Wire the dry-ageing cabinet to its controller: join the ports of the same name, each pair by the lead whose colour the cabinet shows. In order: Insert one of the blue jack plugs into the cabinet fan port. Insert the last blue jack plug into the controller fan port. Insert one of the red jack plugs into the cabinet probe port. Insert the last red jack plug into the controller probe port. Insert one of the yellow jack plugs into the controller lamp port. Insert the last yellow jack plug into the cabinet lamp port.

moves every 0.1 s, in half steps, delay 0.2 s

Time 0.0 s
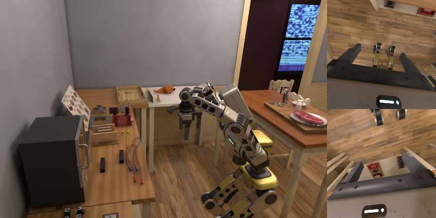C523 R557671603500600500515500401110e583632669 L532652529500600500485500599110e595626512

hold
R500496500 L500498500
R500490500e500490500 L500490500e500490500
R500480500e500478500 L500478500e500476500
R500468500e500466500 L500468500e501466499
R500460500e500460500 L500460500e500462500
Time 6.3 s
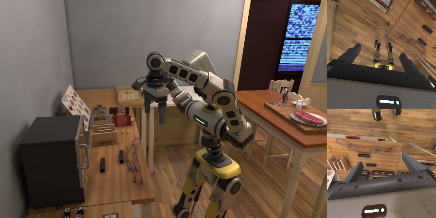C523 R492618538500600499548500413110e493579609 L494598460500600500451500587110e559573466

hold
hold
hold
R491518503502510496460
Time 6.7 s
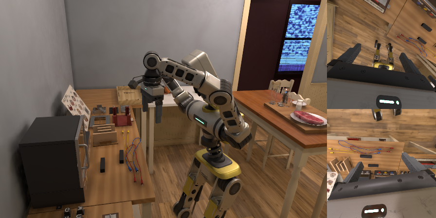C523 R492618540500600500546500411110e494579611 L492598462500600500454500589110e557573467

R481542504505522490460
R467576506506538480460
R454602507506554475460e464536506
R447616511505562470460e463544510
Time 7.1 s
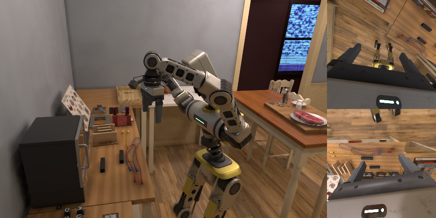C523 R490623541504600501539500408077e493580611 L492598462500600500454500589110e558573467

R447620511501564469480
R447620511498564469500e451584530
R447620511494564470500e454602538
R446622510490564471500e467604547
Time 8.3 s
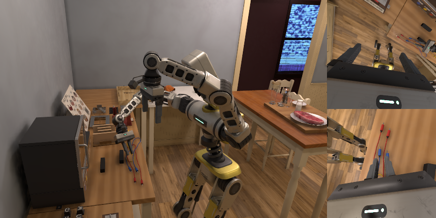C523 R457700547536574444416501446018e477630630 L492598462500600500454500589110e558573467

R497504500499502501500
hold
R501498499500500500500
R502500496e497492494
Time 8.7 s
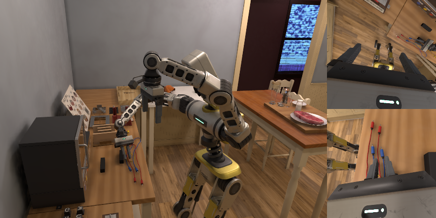C523 R454705548531571437410500456018e478633632 L492598462500600500454500589110e558573467

R505506487500502500500
R509516478500504500500
R517528465500506500500
R518536458500508500500
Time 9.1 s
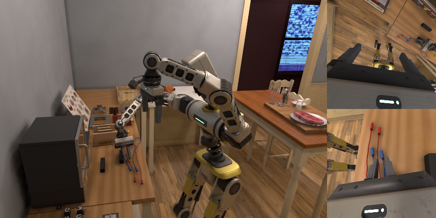C523 R455706546530571436410500457018e477632631 L492598462500600500454500589110e558573467

R512534469
R506528486
R502522496
R499516499
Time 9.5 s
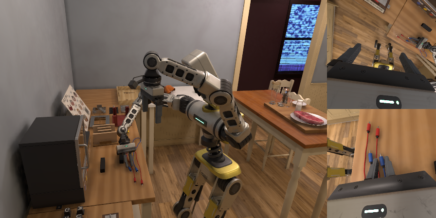C523 R458713539528571435408500461018e475635626 L492598462500600500454500589110e558573466

R496508498
R496506498
R496510498
R496516498
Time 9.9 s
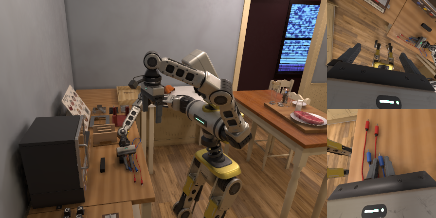C523 R458716538528570435408500461019e474637625 L492598462500600500454500589110e558573467

R497516500501502501481
hold
hold
hold
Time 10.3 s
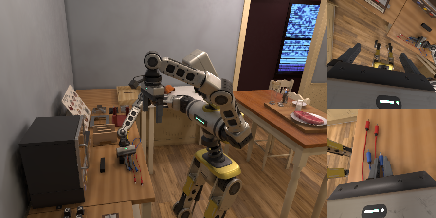C523 R458716538529570435408501461012e474638624 L492598462500600500454500589110e558573466

hold
hold
R493514498501500504510
R493514498501500504507
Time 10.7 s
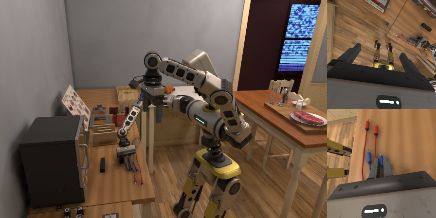C523 R458716538529570435408501461011e474638625 L492598462500600500454500589110e558573466

R501516501501500501500
hold
R499506501
R500492503
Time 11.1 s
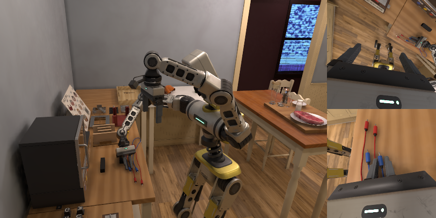C523 R457716538529570435408501461019e474638624 L492598462500600500454500589110e558573466

R494474514
R486454535
R483456543
R485472533e514482520 Le499500501
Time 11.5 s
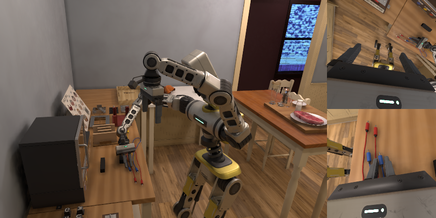C523 R457714539528571435408500461018e475636626 L492599462500600500454500589110e558573467

R491486520
hold
hold
hold
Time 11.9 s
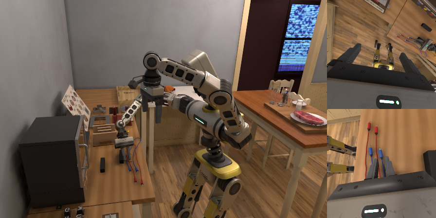C523 R454707547528571435408500461018e478633632 L492598462500600500454500589110e557573467

hold
R508508482500498500500
R515518464
R518528461500496500500
R514534471
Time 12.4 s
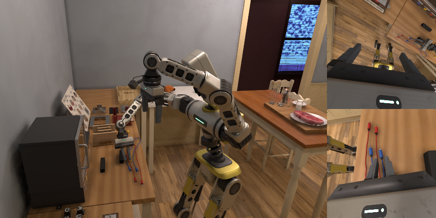C523 R454707545528571435408500460018e477633631 L492598462500600500454500589110e558573467

R508532485
R502524493
R494512497500500500500
R492504497
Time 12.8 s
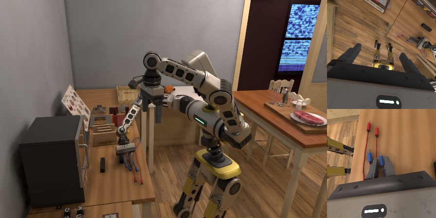C523 R457714539529571436409500459018e474636625 L492598462500600500454500589110e558573467

R494506497
R499512499
hold
hold
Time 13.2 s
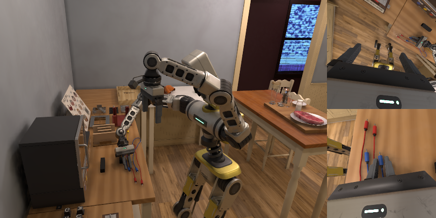C523 R456716538529571436409500459018e473637623 L492598462500600500454500589110e558573467

hold
R499504501500500500481
hold
hold
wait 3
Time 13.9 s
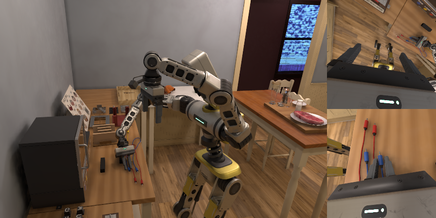C523 R456717538530570435409500458018e473638623 L492598462500600500454500589110e558573467

hold
hold
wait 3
R500504500e503512503
Re507524510 Le500500500
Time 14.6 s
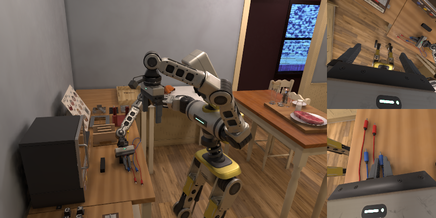C523 R456717538529570435409500458011e473638623 L492598462500600500454500589110e558573467

Re508528512
Re509526513
Re510526510
R500496500
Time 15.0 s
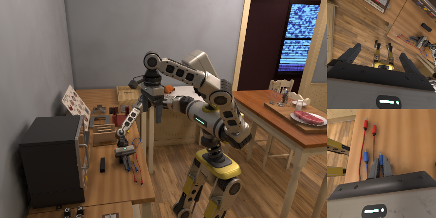C523 R456717538529570435409500458011e475642625 L492598462500600500454500589110e558573467

R497478497e505500509
R492452486500512500500
R487432474501538501500
R481426465501556501500
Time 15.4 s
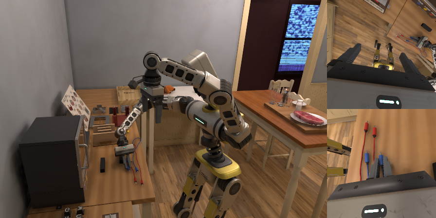C523 R455713537529571435408500460011e476645627 L492598462500600500454500589110e557573467

R481448463500552500500
R484474463499542499500
R484486463499536499500
R483486464499534499500
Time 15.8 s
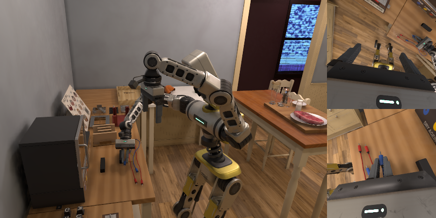C523 R452701531506571430400499491011e477637631 L492598462500600500454500589110e557573467

R483488464501534499500
R483494464501534499500
R481500465500534500500
R480504464500534500500
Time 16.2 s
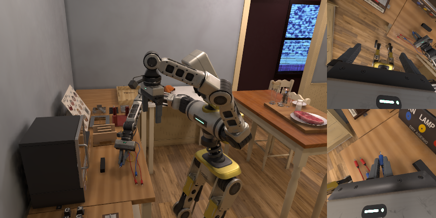C523 R448698521485571431402500520011e474630624 L492598462500600500454500589110e557573467

R479504463500534500500
R476504462500538500500
R464512444500556500500
R450522423499574501500e477550373
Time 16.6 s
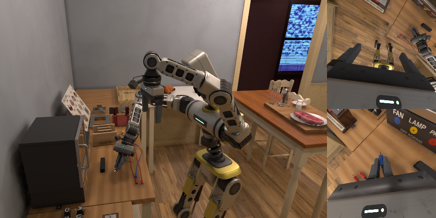C523 R444698513469571437410500544011e470633616 L492598462500600500454500589110e557573467

R440528416499584501500e488548344
R435530421499586501500e508546333
R435528443499572501500e522534356
R440520466499552501500e526522393
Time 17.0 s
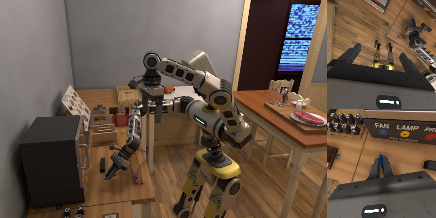C523 R432704497440571463448500585011e466643591 L492599462500600500454500589110e558573467

R452514484500528500500e519514436
R466508493500510500500e511508471
R482504498
hold
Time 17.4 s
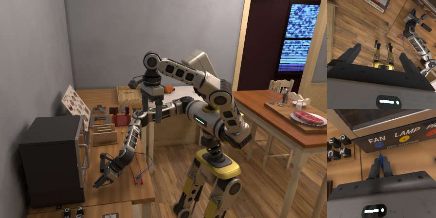C523 R422707490431571484478500597011e471648567 L492598462500600500454500589110e557573467

hold
hold
R493502498
R489502497
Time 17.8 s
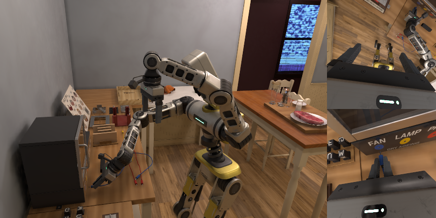C523 R420708490431570484478500598011e472649566 L492598462500600500454500589110e558573467

R487502495
R486500494
R485500495
R484500498
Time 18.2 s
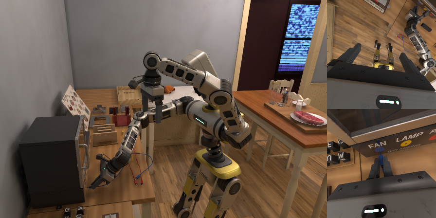C523 R417708489431571484478500598011e472649565 L492598462500600500454500589110e558573467

hold
R494500500
hold
hold
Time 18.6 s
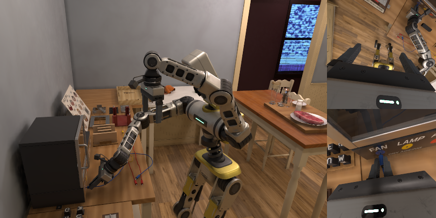C523 R415708488431571484478500598011e473650563 L492598462500600500454500589110e558573467

R490500498
R483500497
R480500497
R480498497498500504500
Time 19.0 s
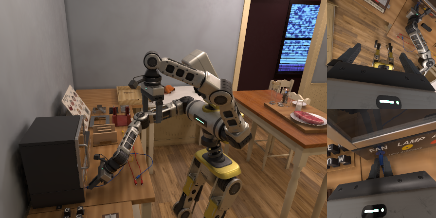C523 R415708488431571484478500598011e473650563 L492598462500600500454500589110e558573467

R476498495500500506500
R473496495500500506500
hold
R479496498
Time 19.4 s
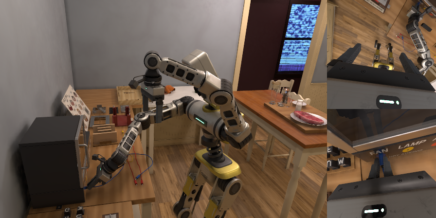C523 R413708488431571486479499598011e474650561 L492598462500600500454500589110e558573467

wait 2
R492498500498498504500
R501500501499498501500
R504500502
hold
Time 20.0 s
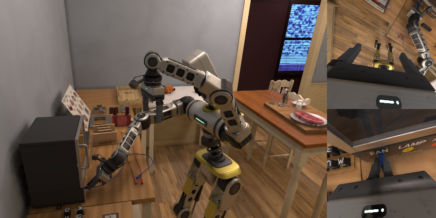C523 R413708488431571485478500598011e474650562 L492598462500600500454500589110e558573467

hold
hold
R504500502500502500514
hold
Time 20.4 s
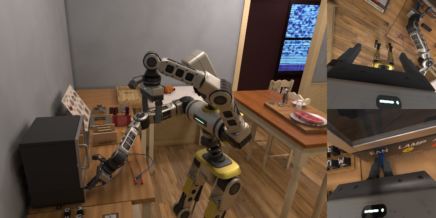C523 R413708488431571484478500598011e473650562 L492598462500600500454500589110e558573467

hold
hold
hold
hold
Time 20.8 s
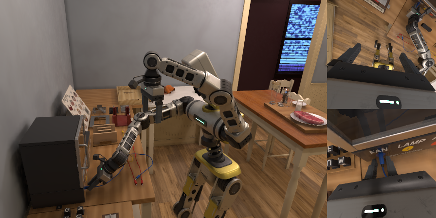C523 R414708488431570485479500598025e473650562 L492598462500600500454500589110e558573467

hold
R513484502
R528470507500496500500
R547464521500482500500
R565464535500470500500
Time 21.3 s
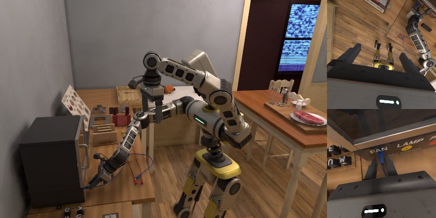C523 R415706488431570485478500598025e473649563 L492599462500600500454500589110e558573467

R579470549500462500500
R593484564501452499500e483474625
R604494575501444499493e496478636
R608502580501442499500e510486636
